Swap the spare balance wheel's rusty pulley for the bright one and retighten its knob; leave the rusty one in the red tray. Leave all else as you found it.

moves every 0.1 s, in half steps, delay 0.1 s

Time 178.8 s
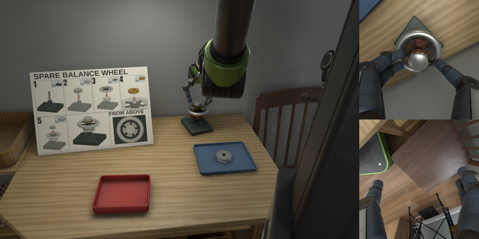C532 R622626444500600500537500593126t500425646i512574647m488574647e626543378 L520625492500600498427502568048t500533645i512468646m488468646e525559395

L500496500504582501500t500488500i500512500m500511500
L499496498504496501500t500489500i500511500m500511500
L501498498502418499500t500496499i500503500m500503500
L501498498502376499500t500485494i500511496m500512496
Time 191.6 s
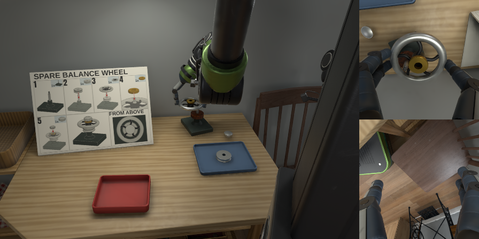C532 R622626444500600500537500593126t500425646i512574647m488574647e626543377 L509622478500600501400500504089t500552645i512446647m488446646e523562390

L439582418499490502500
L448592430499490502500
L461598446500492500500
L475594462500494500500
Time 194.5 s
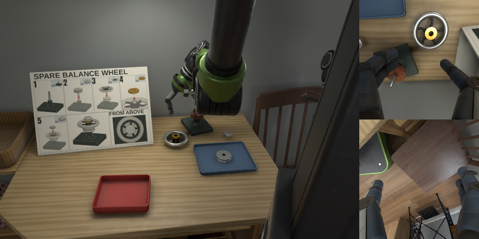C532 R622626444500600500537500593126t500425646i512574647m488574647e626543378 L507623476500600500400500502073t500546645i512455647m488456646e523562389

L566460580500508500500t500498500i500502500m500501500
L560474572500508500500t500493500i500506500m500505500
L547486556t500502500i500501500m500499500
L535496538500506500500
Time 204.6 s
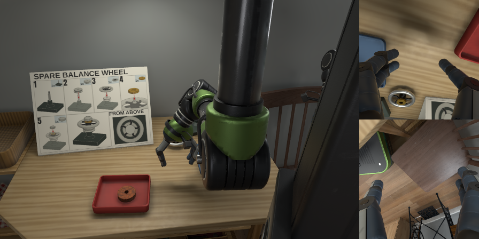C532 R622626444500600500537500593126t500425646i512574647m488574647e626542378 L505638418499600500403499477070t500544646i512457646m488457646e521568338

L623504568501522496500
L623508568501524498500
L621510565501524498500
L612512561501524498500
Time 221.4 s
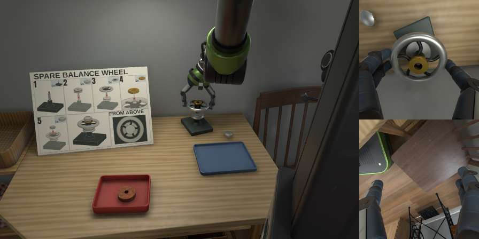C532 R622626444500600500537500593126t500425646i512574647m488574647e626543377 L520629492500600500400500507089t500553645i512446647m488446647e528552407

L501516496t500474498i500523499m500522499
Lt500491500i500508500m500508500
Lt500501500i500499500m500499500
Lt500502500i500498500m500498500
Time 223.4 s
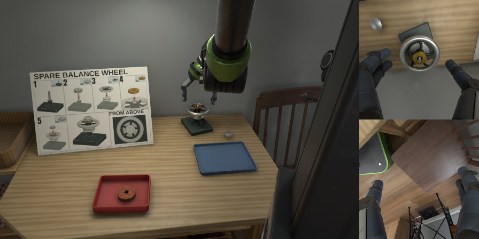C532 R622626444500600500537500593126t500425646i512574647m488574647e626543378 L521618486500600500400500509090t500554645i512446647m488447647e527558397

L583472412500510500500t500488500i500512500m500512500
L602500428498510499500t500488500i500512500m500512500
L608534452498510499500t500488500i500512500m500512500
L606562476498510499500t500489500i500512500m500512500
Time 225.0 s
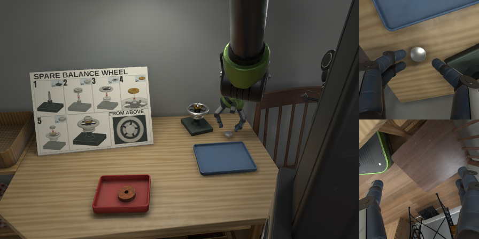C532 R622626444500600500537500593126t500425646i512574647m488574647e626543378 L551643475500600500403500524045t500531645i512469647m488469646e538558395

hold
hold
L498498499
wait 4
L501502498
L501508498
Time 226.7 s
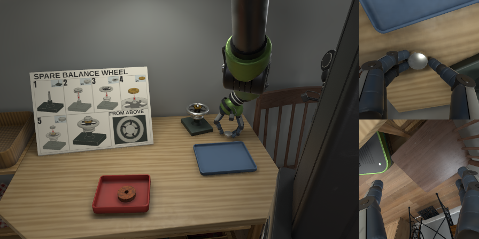C532 R622626444500600500537500593126t500425646i512574647m488574647e626543378 L551651476500600500403500524029t500523646i512477647m488477647e540554400

Lt500483492i500514494m500512495
Lt500472485i500522490m500520491
Lt500472486m500521491
Lt500472487i500524491m500523491
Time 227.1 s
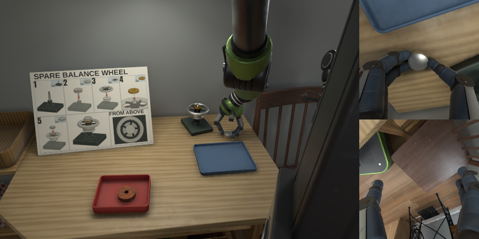C532 R622626444500600500537500593126t500425646i512574647m488574647e626543378 L551651476500600500403500524026t500521644i512478646m488478646e540554401

Lm500524491
L499496496
L499492496
L499486496
L499474498
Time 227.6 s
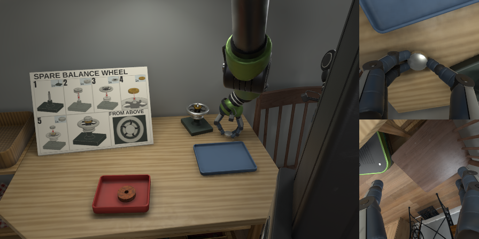C532 R622626444500600500537500593126t500425646i512574647m488574647e626543378 L551651476500600500403500524026t500521644i512477646m488478646e540555400

L498454499500498500500
L496432501500496500500
L484408504500492500500
L472390511500490500500
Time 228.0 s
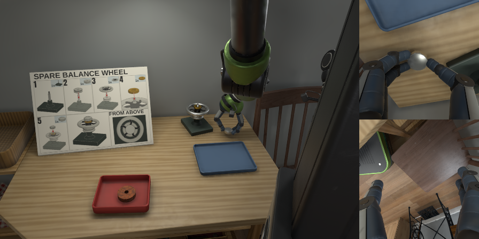C532 R622626444500600500537500593126t500425646i512574647m488574647e626543378 L551644476500600500403500523026t500521644i512477646m488478646e538557396

L453386521500488500500
L438390529500488500500
L420402537500488500500
L408416544500490500500
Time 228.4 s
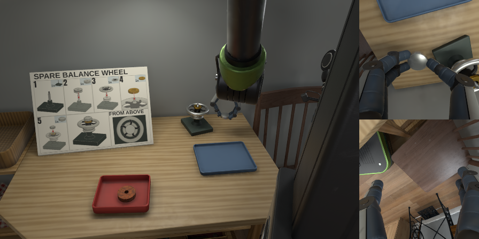C532 R622626444500600500537500593126t500425646i512574647m488574647e626543378 L543627480500600500401500517026t500521644i512477646m488478646e534558395

L398436549500490500500
L393456552500490500500
L405486547500490500500
L424510536500490500500
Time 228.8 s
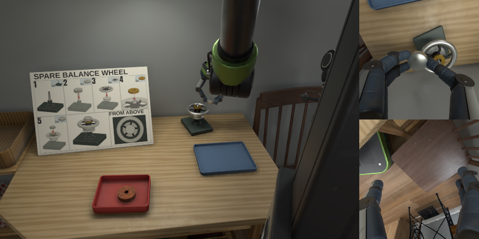C532 R622626444500600500537500593126t500425646i512574647m488574647e626543378 L527617488501600500401501511026t500521644i512477646m488478646e529556401

L453524521
L477524508i500525490m500524490
L492516500
L499508498
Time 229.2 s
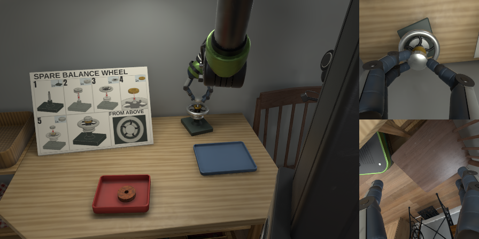C532 R622626444500600500537500593126t500425646i512574647m488574647e626543378 L519621492501600500400501508026t500521644i512477646m488478646e527554405

hold
hold
hold
hold
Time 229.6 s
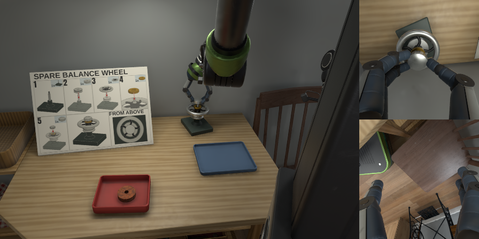C532 R622626444500600500537500593126t500425646i512574647m488574647e626543378 L519622492501600500400501508026t500521644i512477646m488478646e527554405

L502498499
L502500499
L502504501
L502506499
L501506498
L501506496t500474489m500525490
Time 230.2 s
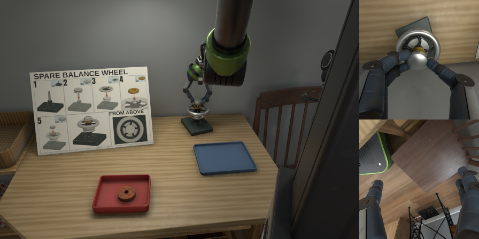C532 R622626444500600500537500593126t500425646i512574647m488574647e626543378 L519623492501600500400501508026t500521644i512477646m488478646e527553405

L501506496
L501504498
hold
L501498498
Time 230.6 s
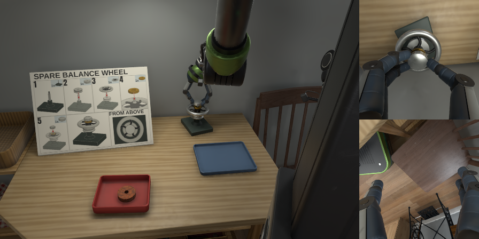C532 R622626444500600500537500593126t500425646i512574647m488574647e626543378 L519624492501600500400501508026t500521644i512478646m488479646e527553406

hold
hold
L501498498499534502500t500475489i500523491m500522491
L500498500499570502500t500478491i500521492m500520492
L500498500501598502500t500480492i500519493m500518493
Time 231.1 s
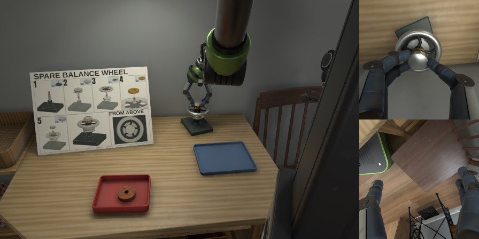C532 R622626444500600500537500593126t500425646i512574647m488574647e626543378 L519624492501600500401501515026t500521644i512478646m488479646e527555403

L500498500502610501500t500481494i500518494m500517494
L500498500502612501500t500482494i500517494m500516494
L500498500502614501500t500487496i500513496m500512496
L502500501502620501500t500495499i500504499m500504499
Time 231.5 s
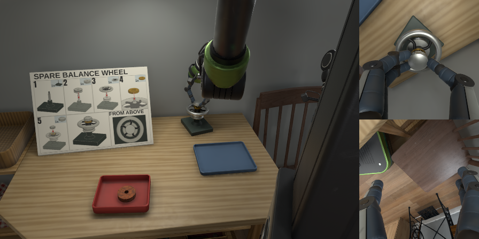C532 R622626443500600500537500593126t500425646i512574647m488574647e626543378 L520624492501600499426501568026t500522644i512478646m488478646e525560394

L502500501502622501500t500501500i500499500m500499500
L500498500504566501500t500502500i500498500m500498500
L499500498504486501500t500503500i500497500m500497500
L497500495502416501500t500504500i500497500m500497500
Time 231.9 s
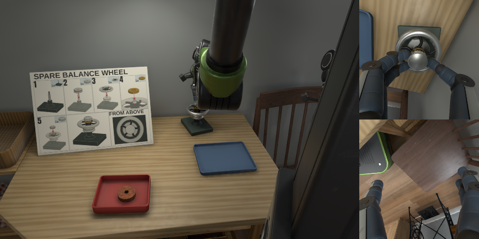C532 R622626444500600500537500593126t500425646i512574647m488574647e626543378 L520624492500600499471500596031t500524645i512475646m488476646e523562389

L499498496500376500500t500510500i500490500m500489500
L499496498502358501500t500510500i500491500m500490500
L499496498501352502500
L499496498501350502500t500504501m500497500
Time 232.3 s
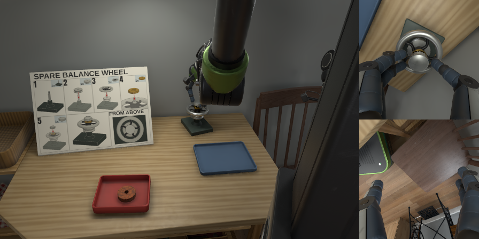C532 R622626444500600500537500593126t500425646i512574647m488574647e626543378 L520625492502600499420502560049t500533645i512467646m488467646e526558397

L499494496499350504500t500500501i500501500m500501500
L499494496499350504500t500491500i500510500m500510500
L500494494497350503500t500488500i500512500m500512500
L498494493497406503500t500488500i500512500m500512500
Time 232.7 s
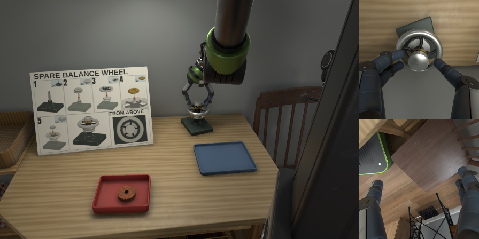C532 R622626444500600500537500593126t500425646i512574647m488574647e626543378 L520625492501600501402501482044t500531645i512470647m488470646e528548412

L498494493498496501500t500488500i500512500m500512500
L500496494498576499500t500499500i500501500m500500499
L501496496500624500500t500493497i500506498m500503499
L501496496499642502500t500487494i500511496m500507497
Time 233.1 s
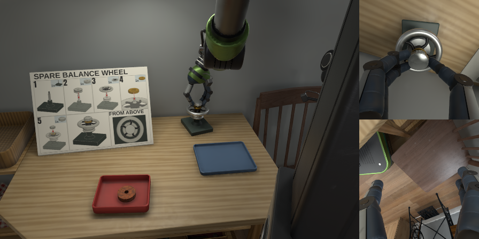C532 R622626444500600500537500593126t500425646i512574647m488574647e626543377 L519625492501600500405501469029t500523646i512476647m488479647e527547413

L501496498501650502500t500484493i500513495m500511496
L501496498501652502500t500482493i500515495m500514496
L501496498501652502500t500484494m500512496
L501494498503648503500t500492498i500507499m500506499
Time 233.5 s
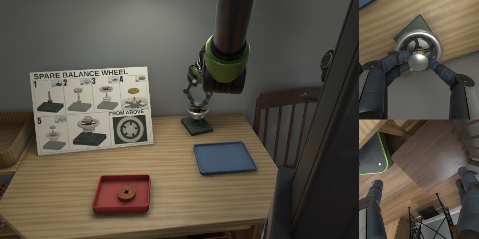C532 R622626444500600500537500593126t500425646i512574647m488574647e626543377 L520625492501600499411502545027t500522644i512478646m488479646e526557399

L501494498504644501500t500501500i500499500m500499500
L499494498504604501500t500502500i500498500m500498500
L498496499504524501500t500502500i500496500m500496500
L498496499504444501500t500503500i500496500m500496500
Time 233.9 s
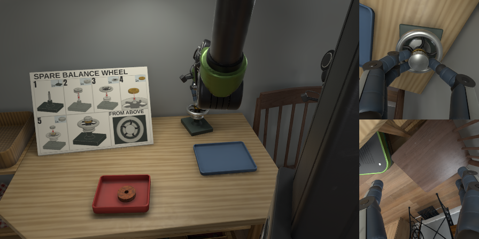C532 R622626444500600500537500593126t500425646i512574647m488574647e626543378 L520625492500600498470501595031t500525645i512476646m488477646e522562389

L501498498502390501500t500509500i500491500m500490500
L501496498502364501500t500510500i500491500m500490500
L498496499501354502500
L498494499501352502500i500496500
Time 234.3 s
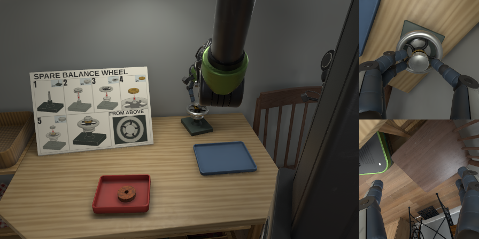C532 R622626444500600500537500593126t500425646i512574647m488574647e626543378 L520625492502600499425502566048t500533645i512468647m488468646e525559396

L499494498501350504500m500498501
L499494496499350504500t500494501i500506500m500506501
L499494496499350504500t500489500i500512500m500511500
L500494494498378501500t500489500i500512500m500512500
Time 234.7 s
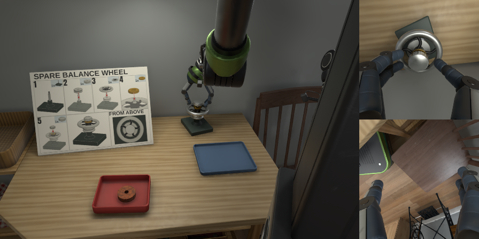C532 R622626444500600500537500593126t500425646i512574647m488574647e626543378 L520625492501600501401501490048t500533645i512468647m488468647e528549411

L497494495498458501500t500488500i500512500m500512500
L499496496498546501500t500497500i500501500m500501500
L499496496500608500500t500495498i500505498m500503498
L501496496500638500500t500488495i500511496m500508497
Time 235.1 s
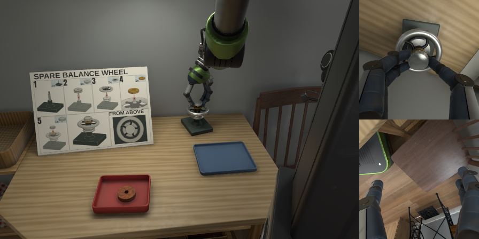C532 R622626444500600500537500593126t500425646i512574647m488574647e626543377 L519625492501600500404501470030t500524646i512476647m488477647e527549411

L501496498501646502500t500483493i500515495m500513496
L501496498501650502500m500512497
L501496498501650502500t500484494i500515495m500512496
L501496498502650501500t500489497i500510498m500508498
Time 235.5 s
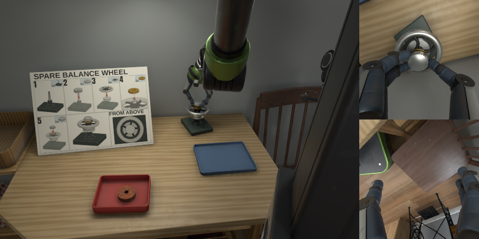C532 R622626444500600500537500593126t500425646i512574647m488574647e626543378 L520625492501600499412502547027t500522644i512478646m488479646e526558397

L501494498504646501500t500497500i500502500m500502500
L501494498506628502500t500501500i500499500m500499500
L498496499506556502500t500502500i500497500m500497500
L498496499504474501500t500503500i500496500m500496500
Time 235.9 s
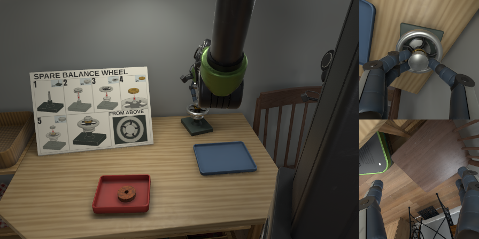C532 R622626444500600500537500593126t500425646i512574647m488574647e626543378 L520625492500600499468501595030t500524645i512477647m488478646e522562389

L499496498502406501500t500505500i500494500m500494500
L501498498502372501500t500510500i500490500m500489500
L500496500502358501500m500491500
L498496499501352502500
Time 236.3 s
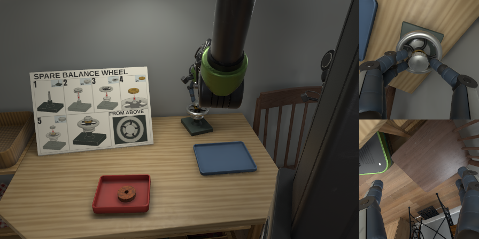C532 R622626444500600500537500593126t500425646i512574647m488574647e626543378 L520625492501600499430501572045t500531645i512469647m488469646e525559395

L499494498501350502500t500503500
L499494496499350504500t500498500i500503500m500502500
L499494496499350502500t500489500i500512500m500511500
L500494494498352501500m500512500
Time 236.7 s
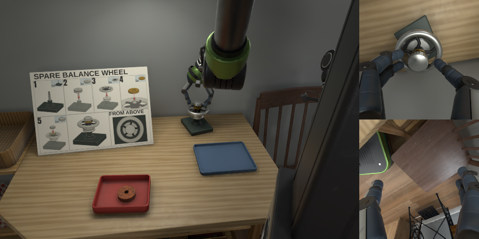C532 R622626444500600500537500593126t500425646i512574647m488574647e626543378 L520625492501600501400501498050t500534645i512467647m488467646e527551409

L500494494498386501500t500489500i500512500m500512500
Lt500489500i500511500m500511500
L500494494498470501500t500497499i500503499m500501499
Lt500491497i500508497m500505498
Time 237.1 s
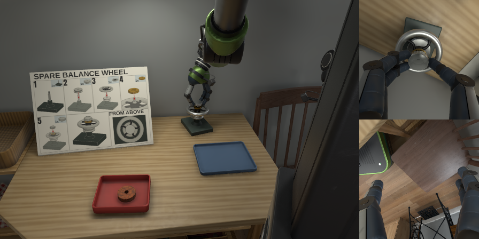C532 R622626444500600500537500593126t500425646i512574647m488574647e626543377 L519625492500600501417501444028t500523646i512477648m488478647e527542419

Lt500486494i500512495m500509496
Lt500490496i500510496m500508497
L501496496500502500500t500489496i500512496m500510497
L501496496500530500500
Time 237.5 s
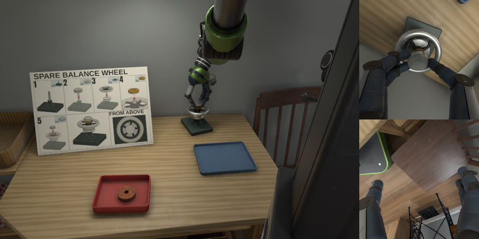C532 R622626444500600500537500593126t500425646i512574647m488574647e626543377 L519625492500600500419500441027t500522645i512477647m488478646e527541419

L501496498500568500500m500509498
L501494498500598500500
L501494498500616500500
L501496498502620501500
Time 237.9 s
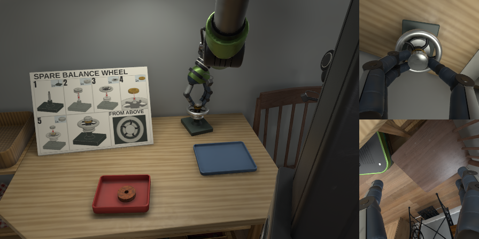C532 R622626444500600500537500593126t500425646i512574647m488574647e626543377 L519625492501600500404501473027t500522645i512477646m488478646e527549411

L501496498501622502500t500487496i500513496m500510497
L501496498501624502500t500485495i500515496m500512497
L501496498501624502500t500483494i500516495m500513496
L501496498502624501500
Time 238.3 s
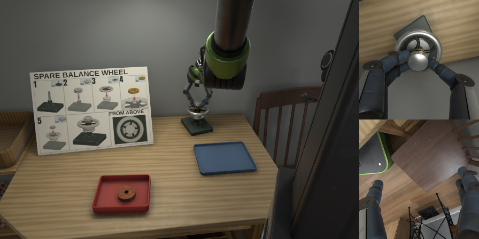C532 R622626444500600500537500593126t500425646i512574647m488574647e626543377 L520625492501600499408501539027t500522645i512478647m488479646e526557399

L501496498502622501500t500486495i500514496m500511497
L501496498502624499500t500494499i500506499m500504499
L501496498502622499500t500501500i500499500m500499500
L499496498504566499500t500502500i500498500m500498500
